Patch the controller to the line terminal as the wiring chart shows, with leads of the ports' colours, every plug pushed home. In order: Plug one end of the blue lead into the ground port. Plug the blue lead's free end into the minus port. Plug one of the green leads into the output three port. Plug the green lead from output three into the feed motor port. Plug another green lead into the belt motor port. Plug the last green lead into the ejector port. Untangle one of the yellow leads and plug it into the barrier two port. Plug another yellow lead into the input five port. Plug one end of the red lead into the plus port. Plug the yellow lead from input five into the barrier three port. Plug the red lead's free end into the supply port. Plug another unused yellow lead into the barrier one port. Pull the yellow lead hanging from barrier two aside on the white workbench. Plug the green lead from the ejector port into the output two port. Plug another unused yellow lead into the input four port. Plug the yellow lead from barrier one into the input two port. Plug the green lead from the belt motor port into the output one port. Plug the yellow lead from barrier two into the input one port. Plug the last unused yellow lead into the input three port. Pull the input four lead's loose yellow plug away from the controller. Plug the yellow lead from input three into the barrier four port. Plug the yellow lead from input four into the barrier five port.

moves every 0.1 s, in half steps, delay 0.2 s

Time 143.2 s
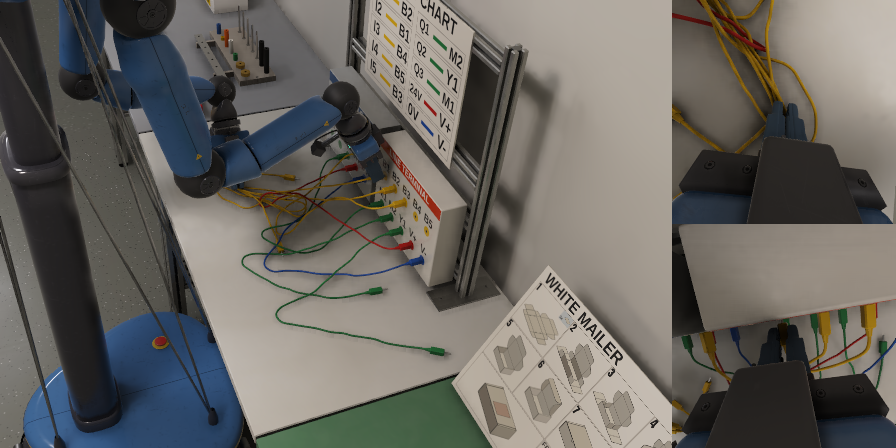C540 R539759598538591516538500408011e451721546 L459792625521581445406500465005e376722627

R518498508
R516498508
hold
hold
R516498508
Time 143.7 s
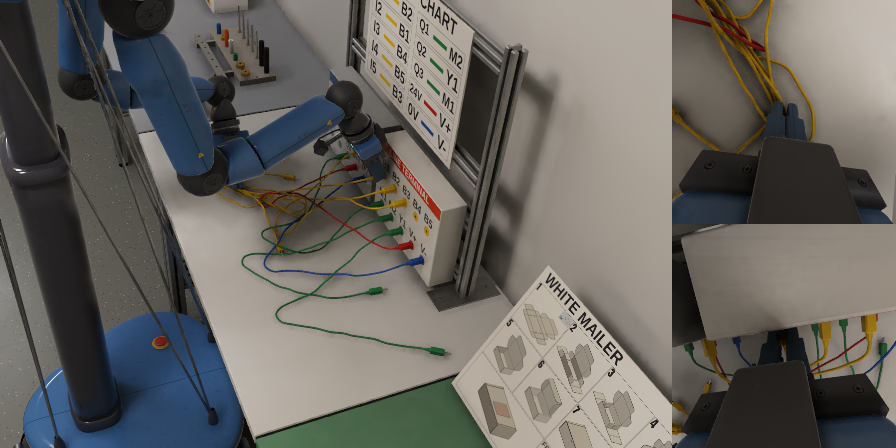C540 R540759599538591516538500408011e452721547 L458792625521581445406500465005e376722627

hold
R514498507
R507498503
R499498502
R497496501
hold
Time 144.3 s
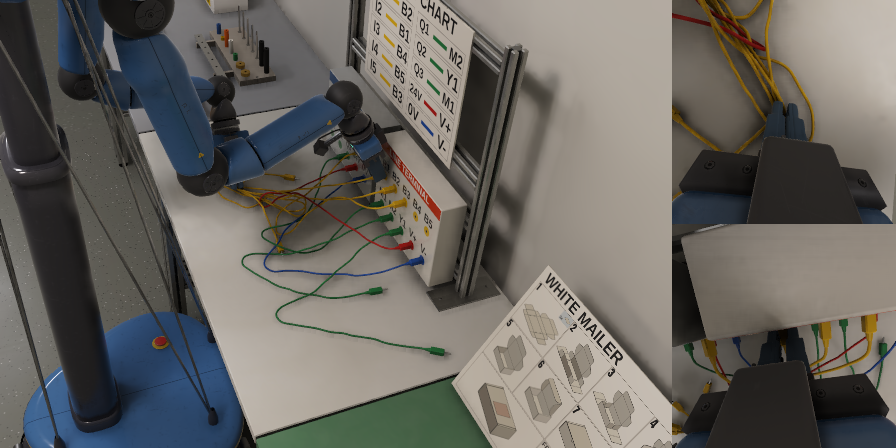C540 R540759599538591516538500408011e452721547 L458792625521581445406500465005e376722627

R499496502501500498500
hold
hold
hold
hold
